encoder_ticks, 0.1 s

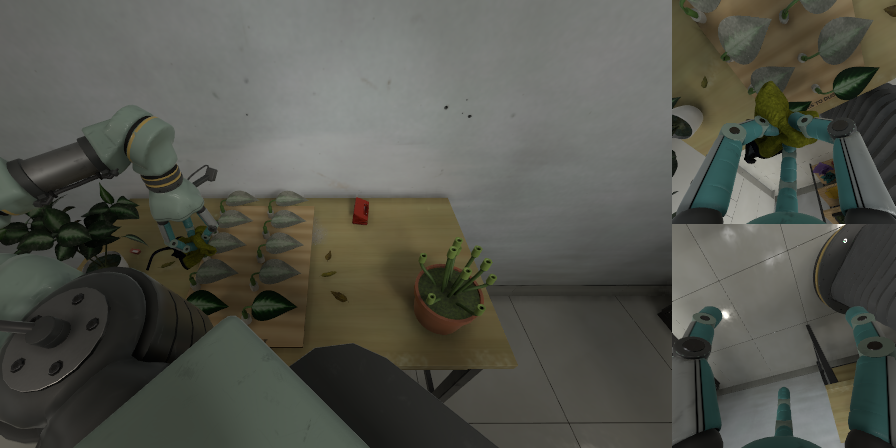R joints 80 98 -94 137 -128 95 111, 251 -430 201, 0 0 -100, 17 99 0, 142, tips 0 -82 147, 71 41 147, -71 41 147. L joints 101 115 -99 125 -130 115 -78, 194 536 242, -1 -2 -100, 64 -77 1, 10, tips 0 15 144, 4 -8 141, -15 0 143. Torso joints 398. Base. Head 40 46. Camera 83 52 704, 53 44 -72, 64 -77 0
2958,3159,978,3602,593,3127,3307,142,0,-82,147,71,41,147,-71,41,147,3196,3354,923,3466,571,3358,1160,10,0,15,144,4,-8,141,-15,0,143,398,0,0,2048,2503,2573

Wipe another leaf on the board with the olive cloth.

2960,3158,981,3601,595,3132,3305,142,0,-82,147,71,41,147,-71,41,147,3159,3395,956,3380,572,3338,1040,33,0,-18,121,-24,14,110,25,14,108,396,0,0,2048,2503,2573
